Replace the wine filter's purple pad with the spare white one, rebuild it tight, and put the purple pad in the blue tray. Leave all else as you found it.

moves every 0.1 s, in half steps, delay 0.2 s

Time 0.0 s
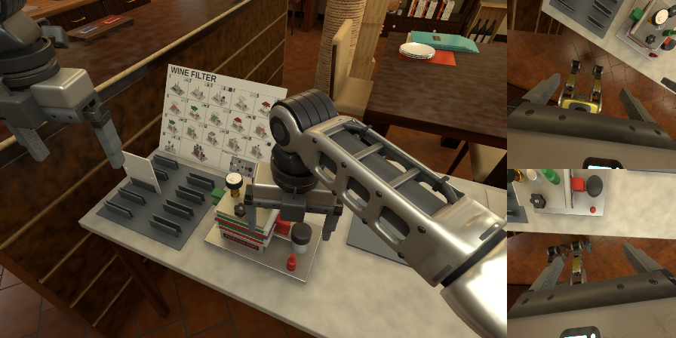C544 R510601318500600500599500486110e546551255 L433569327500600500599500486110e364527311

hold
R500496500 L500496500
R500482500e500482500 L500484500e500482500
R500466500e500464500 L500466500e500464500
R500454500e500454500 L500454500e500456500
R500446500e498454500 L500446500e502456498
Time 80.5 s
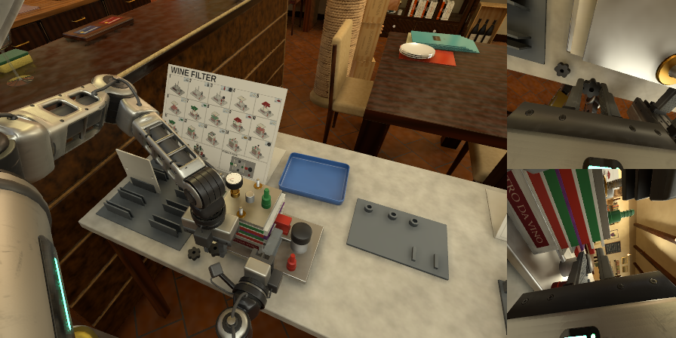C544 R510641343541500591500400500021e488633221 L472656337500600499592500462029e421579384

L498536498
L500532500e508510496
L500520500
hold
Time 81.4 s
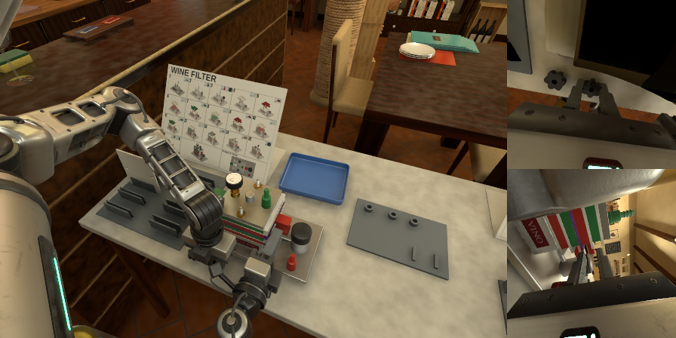C544 R510641343541500591500400500021e488633221 L471665336500600500591500459042e422583382

L502494500
L502472500
L502448502498500498500
L514436501496498488500
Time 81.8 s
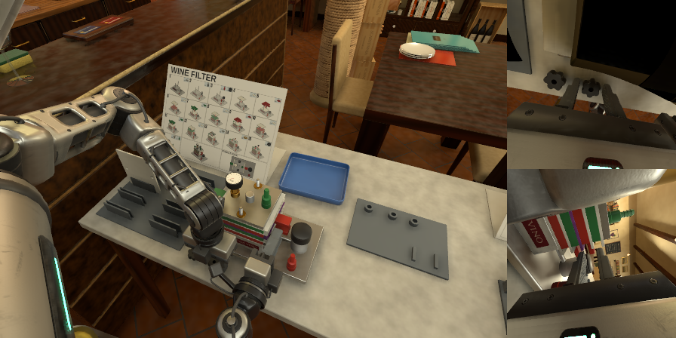C544 R510641343541500591500400500021e488633221 L471663336500600500591500459042e422582382

L528432499489498476500
L546434500483500465500
L558436504478500455500
L564440504476498451500e440478504
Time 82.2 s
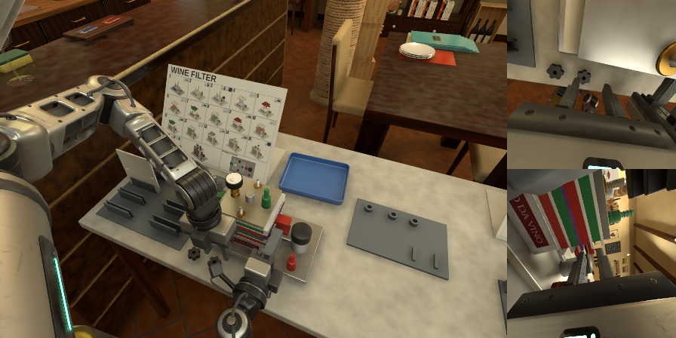C544 R510641343541500591500400500021e488633221 L477648336516598492590482460042e414576385

L564444500478498449500
L564446492478500447500
L562448486478500447500
L559450482480500447500
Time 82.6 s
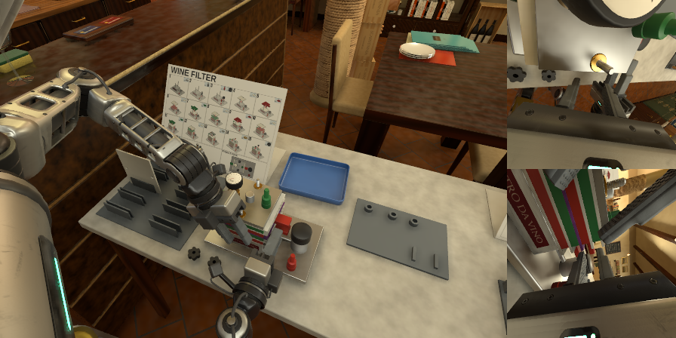C544 R510641343541500591500400500021e488633221 L491636336551582476576443467042e403574385

L557452478482498447472
L555454478484494449500
L551458480486492450500
L544468488490486456500
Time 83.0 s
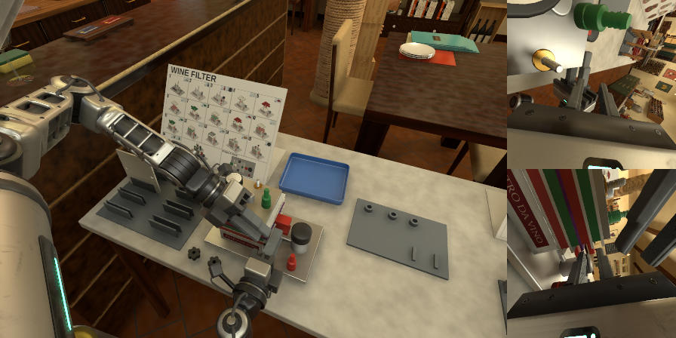C544 R510641343541500591500400500021e488633221 L504625331579553468548415478014e399580383

L534476499495480462500
L520482513499474466500
L507488522501470470500
L493494522501466472500
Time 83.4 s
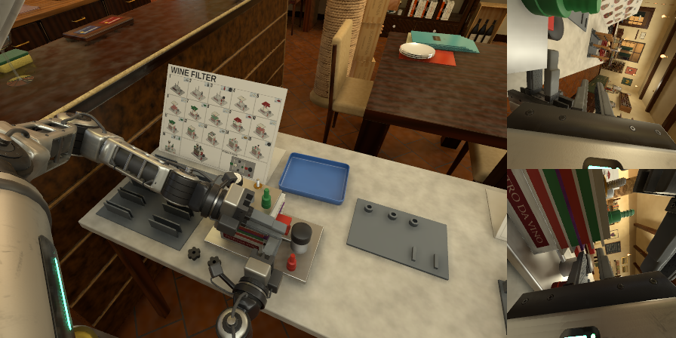C544 R510641343541500591500400500021e488633221 L511619331594525478523404487014e394600373

L481500521501466474500
L461510517497466476500
L443520516495468480500
L421532517494472486500
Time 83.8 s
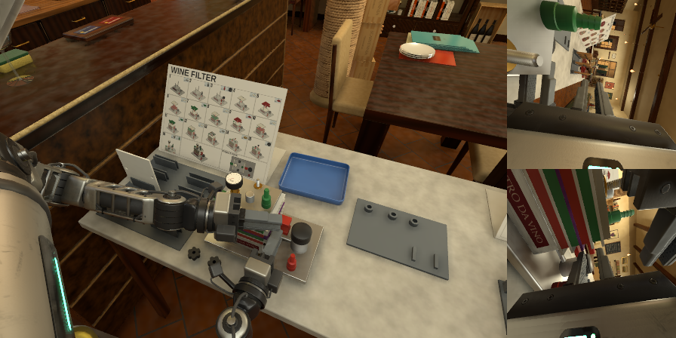C544 R510641343541500591500400500021e488633221 L507619335600506501506401491014e381618348

L407542517494474492500
L399552524494476496500
L395556532494478498500e470464333
L401556544494480498500
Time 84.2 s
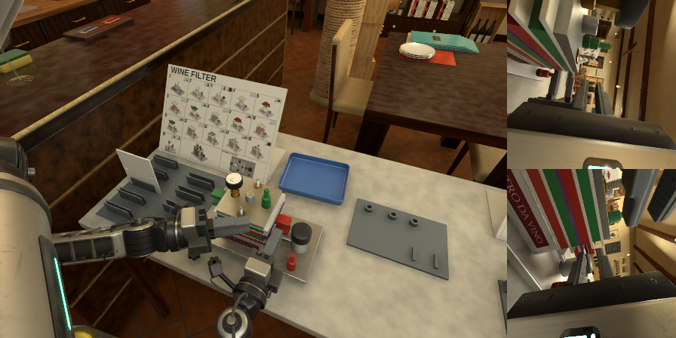C544 R510641343541500591500400500021e488633221 L487628340598500521501400496014e365619309

L412556553496480498500
L432544556498484498500
L452532552498488498500
L475518535498492498500
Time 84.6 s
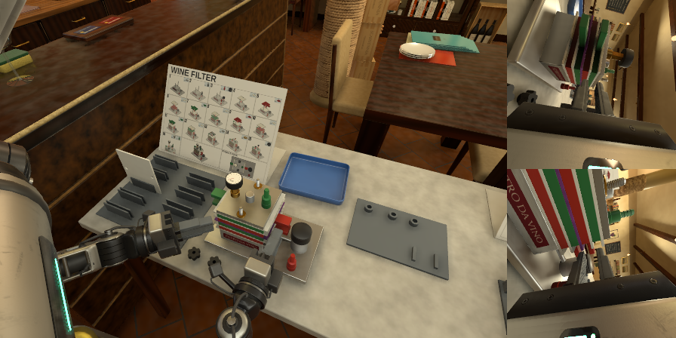C544 R510641343541500591500400500021e488634221 L468639351594501534501400499014e364613290

hold
hold
hold
hold
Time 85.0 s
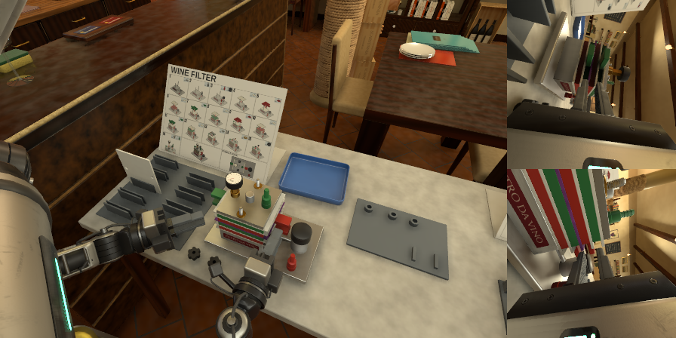C544 R510641343541500591500400500021e488634221 L465642355593501537500400500014e364614290

L500500500
R500500504
R505502520
R509502534500498502500
R511500538
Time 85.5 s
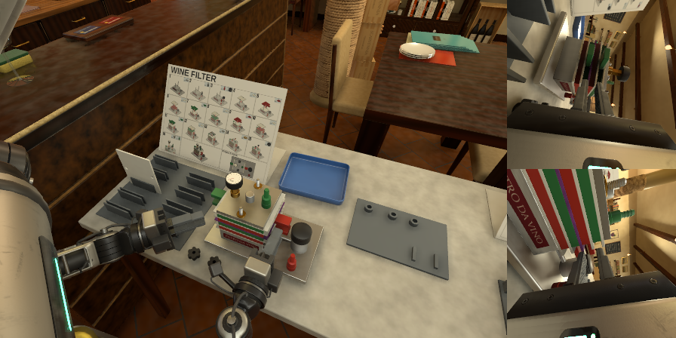C544 R510641344541500591500400500021e488634223 L465642355593500537500400500014e364614290

R513500536
R513500536
R511500530
R507502516
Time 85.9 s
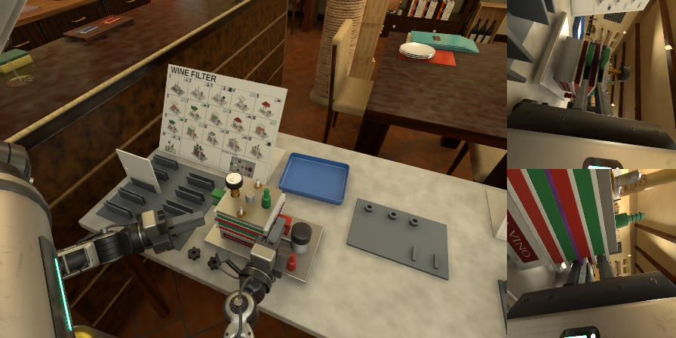C544 R513641353541500591501400500021e489633231 L465642355593500537500400500014e364614290

R502500504
hold
R500500500500500500479
hold
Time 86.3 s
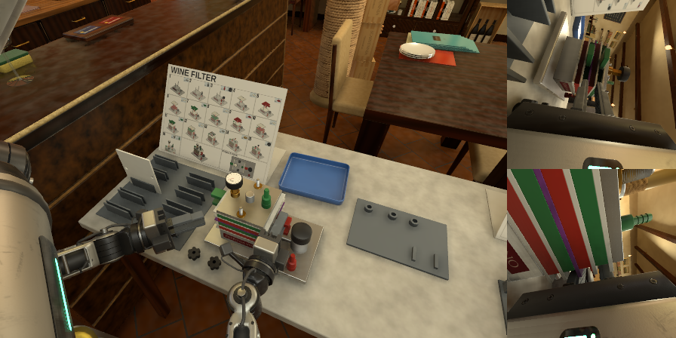C544 R514641355540500591501400500021e490632233 L465642355593500537500400500014e364614290

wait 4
R500498500500500502500
R500490500502500504500
R500476500
R500458500502500504500
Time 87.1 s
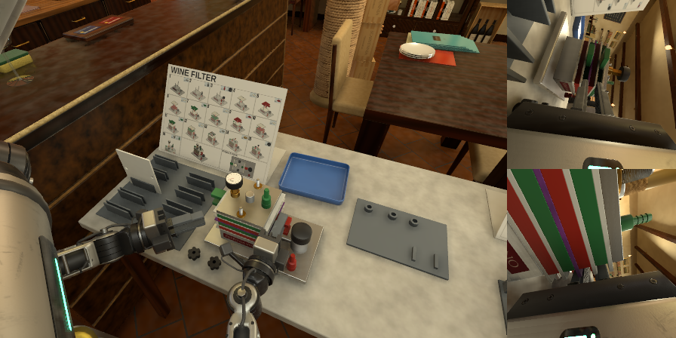C544 R514641355540500591501400500011e490632233 L465642355593500537500400500014e364614290

R500446500
R500442500506500506500
R500444500
R500446500
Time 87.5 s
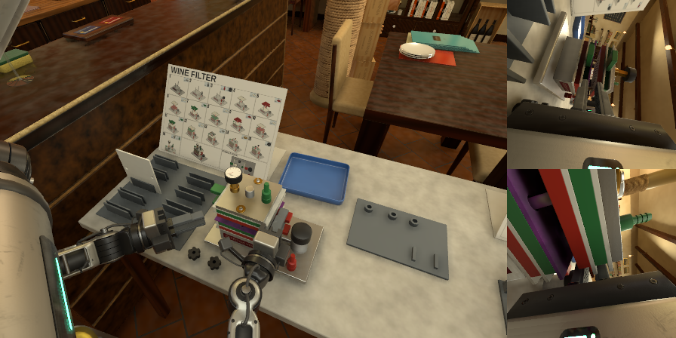C544 R514634355541501591501400501012e490632232 L465642355593500537500400500014e364614290

R500450500
R504450500
R522454491
R543458482504500506500
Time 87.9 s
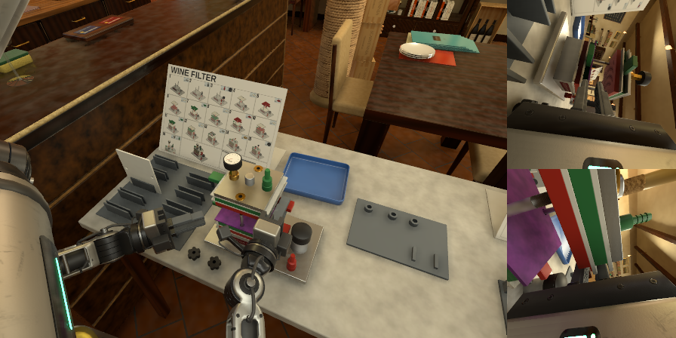C544 R514623355541501591501400500012e496631233 L465642355593500537500400500014e364614290

R565470474
R579480469
R585490465
R585494465
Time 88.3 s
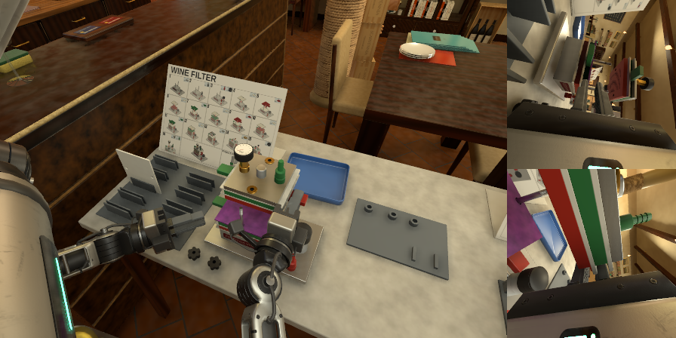C544 R525616350540501592502400500012e507627228 L465642355593500537500400500014e364614290

R583498463
R583498463
R583498463
R585496463
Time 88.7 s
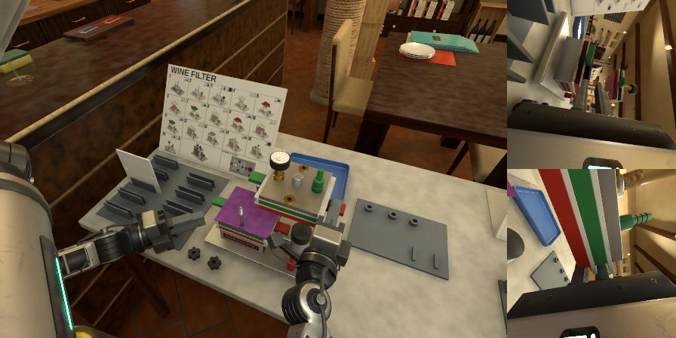C544 R543616342540501592502400500012e516622219 L465642355593500537500400500014e364614290

R583498461
R581498461
R571498465
R557498472
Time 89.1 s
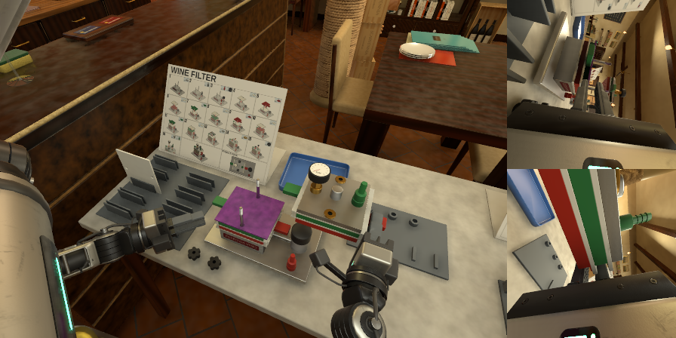C544 R561616334540500592502400499012e522617213 L465642355593500537500400500014e364614290

R531496485
R510496496
R498494502504502504500
hold
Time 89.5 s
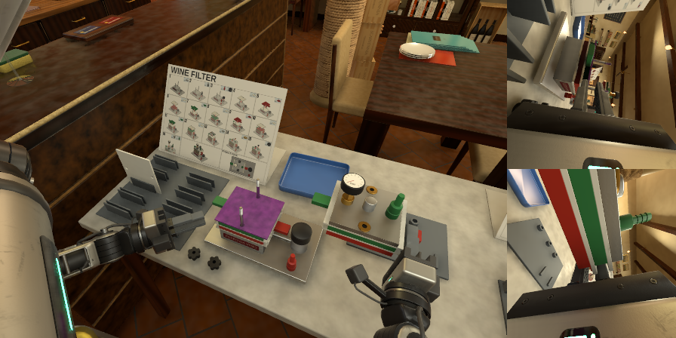C544 R571617329540501592502400500012e524615211 L465642355593501537500400500014e364614290

R498496500504500506500
R500496498
hold
hold
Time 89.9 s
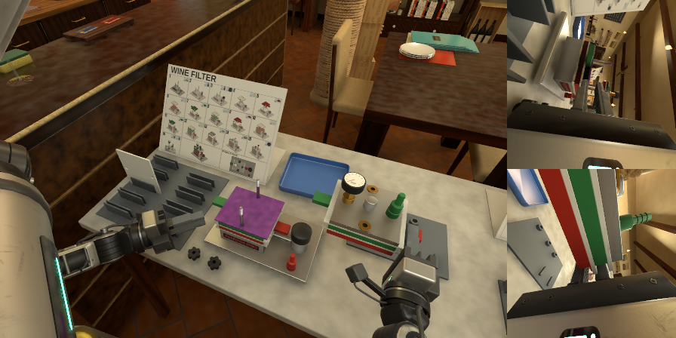C544 R571616329541500591503400499012e524615211 L465642355593500537500400500014e364614290

hold
R498496500
R498494500
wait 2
R498496500
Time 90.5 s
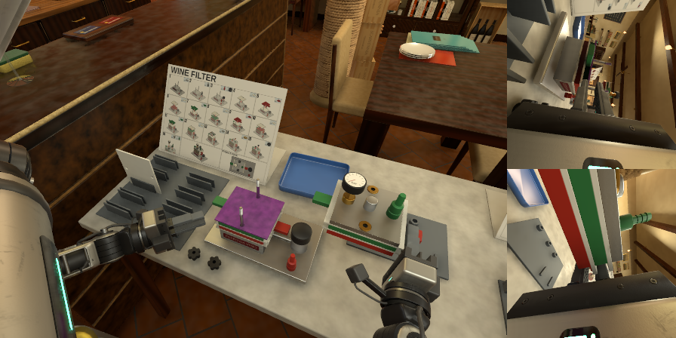C544 R571616329541500591503400499012e524615211 L465642355593500537500400500014e364614290

hold
L504500502
L516500507
L524500511
L524500511
L522500509
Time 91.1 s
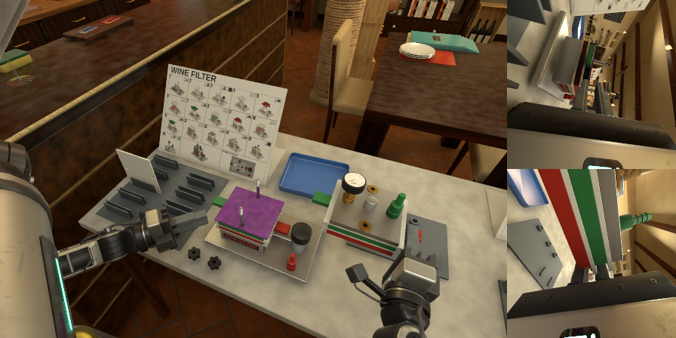C544 R571616329541500591503400499012e524615211 L468642357593500537500400500014e366616292

L522500509
L518500507
hold
hold
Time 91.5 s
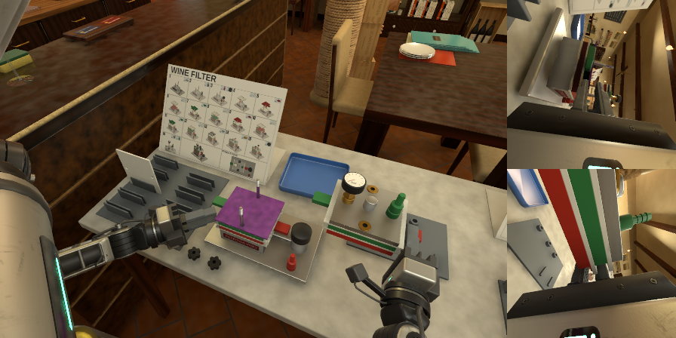C544 R571616329541500591503400499012e524615211 L473642359593500537500400500014e368619296

hold
L500500500502500498486
hold
L500498498500500500500
hold
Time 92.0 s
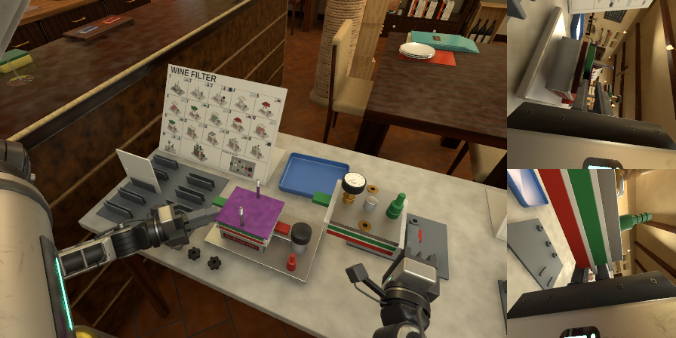C544 R571616329541500591503400499012e524615211 L473642359593500537500400500003e369619295

hold
hold
L498476500e494494500
L498452500
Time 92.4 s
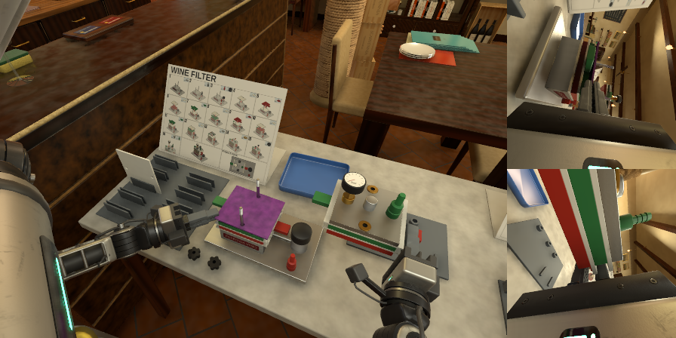C544 R571616329541500591503400499012e524615211 L473642359593500537500400500003e368619296

L498442500
L500440500
L500442500
L502444500
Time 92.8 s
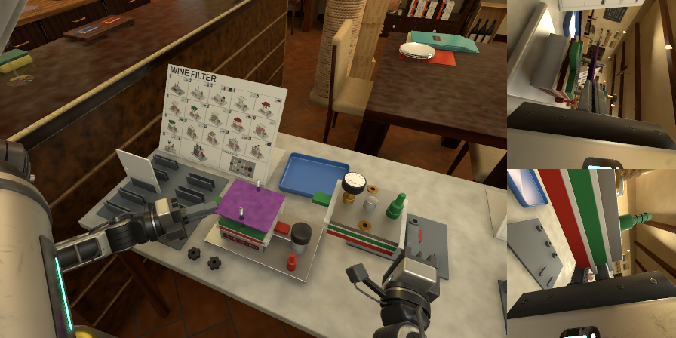C544 R571616329541500591503400499012e524615211 L473632359593500537500400500003e362616300

L510450506500496496500
L523458515502494492500
L545470530502494492500
L564482548498494494500
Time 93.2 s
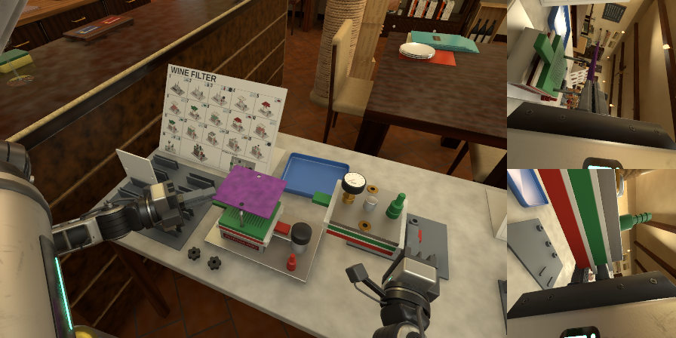C544 R571616329541500591503400499012e524615211 L475621360592499539499400500003e361615306

L580494561494498498500
L589504569492502504500
L591512573490506510500
L589516575489508516500
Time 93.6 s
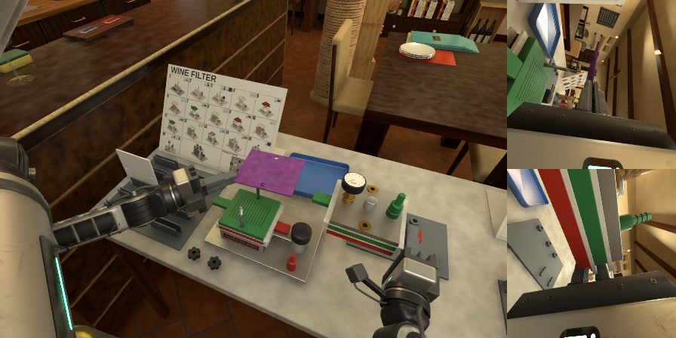C544 R571616329541500591503400499012e524615211 L490618371591497541496400502003e374623328

L587518575489508520500
L581518573489506522500
L573518569489504526500
L566516564491502528500
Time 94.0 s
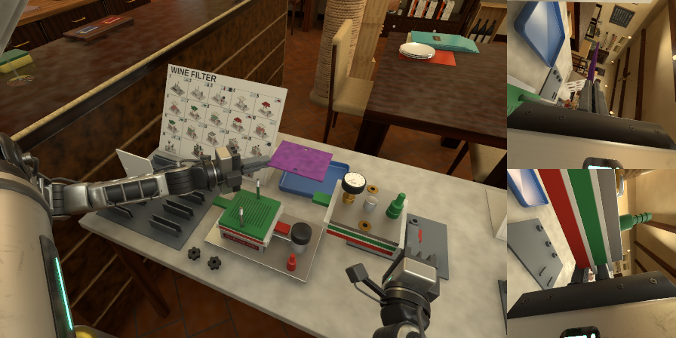C544 R571616329541500591503400499012e524615211 L510621387593511536508401510003e390615358

L562514562491500530500e579420581
L560516558489496534500
L558520558487492538500
L556524550488492542500
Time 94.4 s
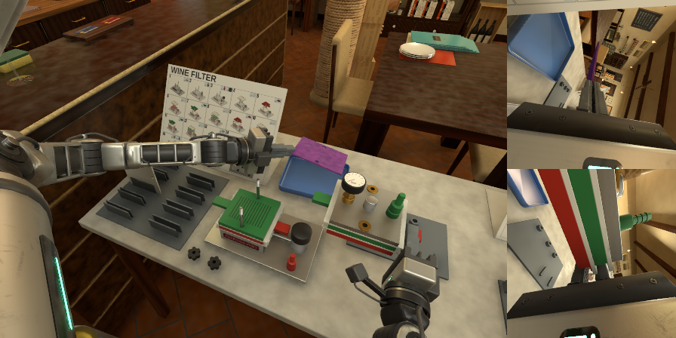C544 R571616329541500591503400499012e524615211 L525624401588533534529406517002e407599375

L541524539491492536500
L527524523493494526500
L512518510497496514500
hold
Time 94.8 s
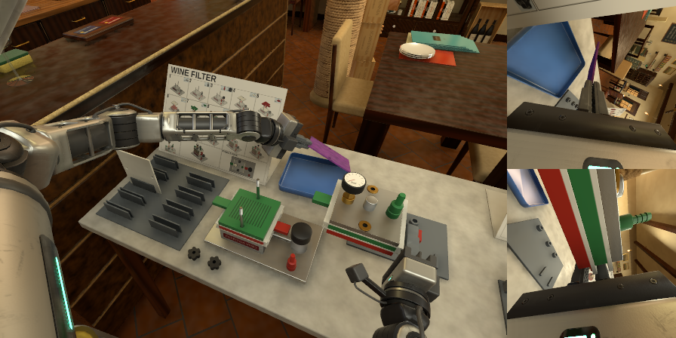C544 R571616329541500591503400499012e524615211 L536630410573559536552419526002e426591378

L498500500500500500500
hold
L500498500
hold
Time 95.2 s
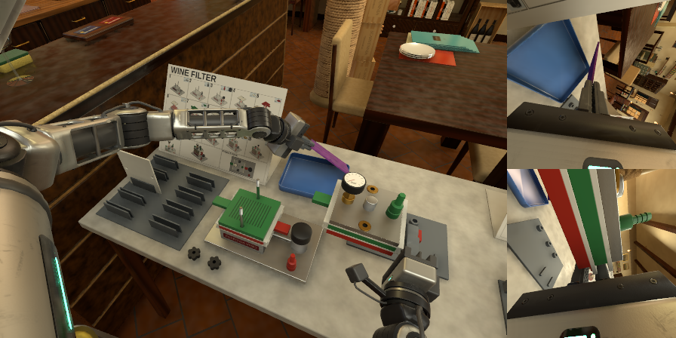C544 R571616329541500591503400499012e524615211 L537632411570562536555422528002e427591378

hold
hold
L500496498
hold
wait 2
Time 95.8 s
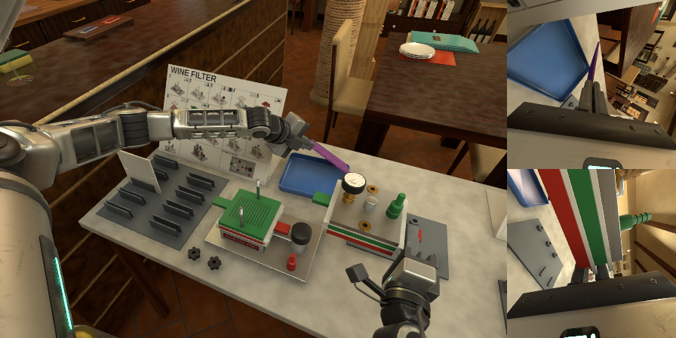C544 R571616329541500591503400499012e524615211 L537631411570562535555422528002e428590378

L498512500
L498526500
L498530498
L498528500500500500527
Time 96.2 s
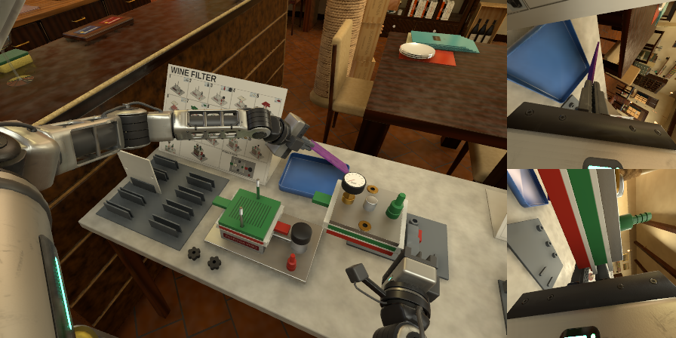C544 R571616329541500591503400499012e524615211 L537634411570562535555422528002e428592377

L496530498
L492534496e498510496
L490534494e496508498
L490532494
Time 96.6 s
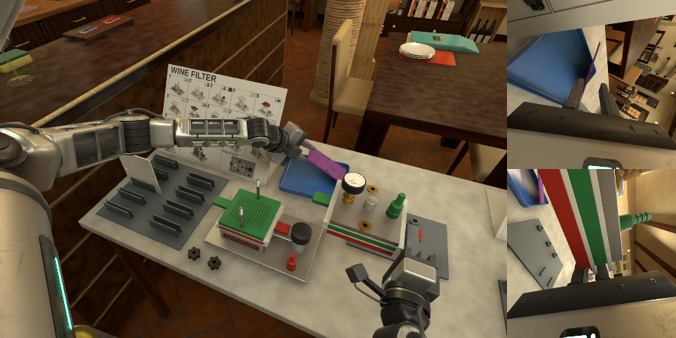C544 R571616329541500591503400499012e524615211 L536641411570562535555422528030e428594376

L490532494
L490532494
L488532494
L488532492
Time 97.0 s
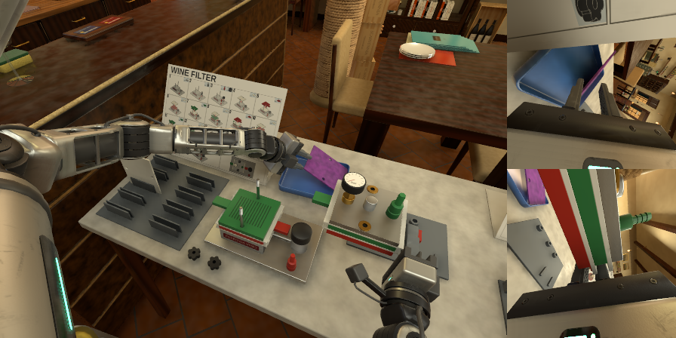C544 R571616329541500591503400499012e524615211 L534648410570562535555422528030e427597375

L488532492
L486532493
L486530495
L488526494
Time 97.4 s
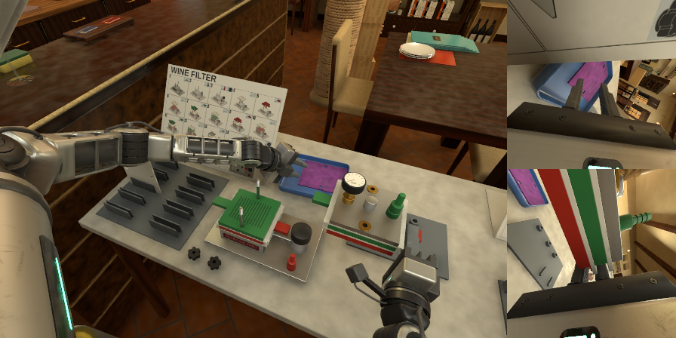C544 R571616329541500591503400499012e524615211 L531655408570562535555422528029e425601373

L492516496
hold
hold
hold
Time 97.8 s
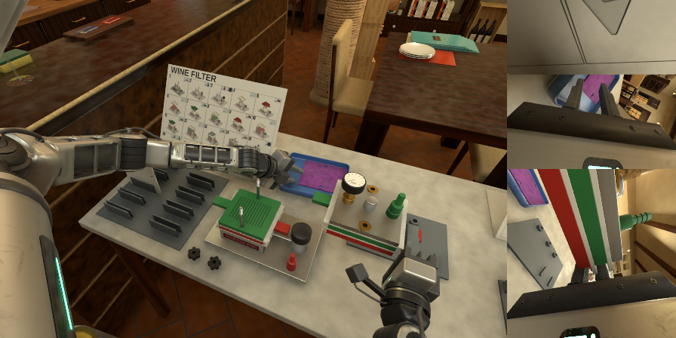C544 R571616329541500591503400499012e524615211 L529659407570562535555422528029e424603372

L486480493
L471464485
L463456485496498502500e457476522
L462456489492498508500
L448448496487494514500
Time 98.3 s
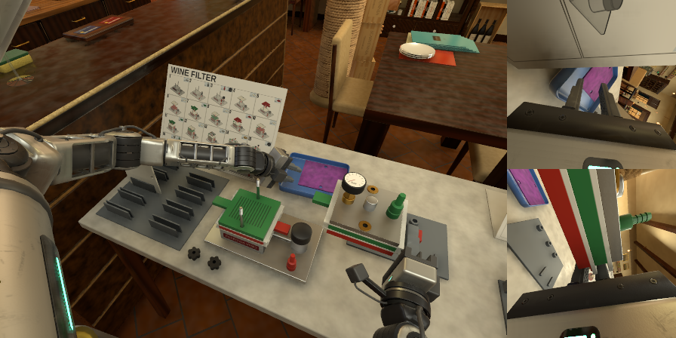C544 R571616329541500591503400499012e524615211 L525655405570562535556422528029e417600375

L426442497479490521500
L406440497475488527500
L394446498473486531494
L388450498473484531500
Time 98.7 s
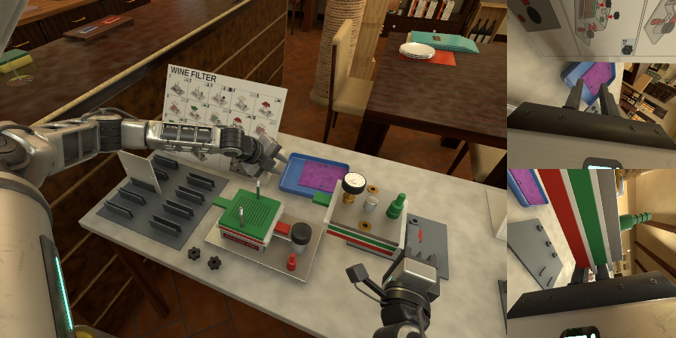C544 R571616329541500591503400499012e524615211 L512643405559574531562433540029e407589381

L386454498475482531500
L384456496477482529500
L382460492479480527500
L380466490481478523500
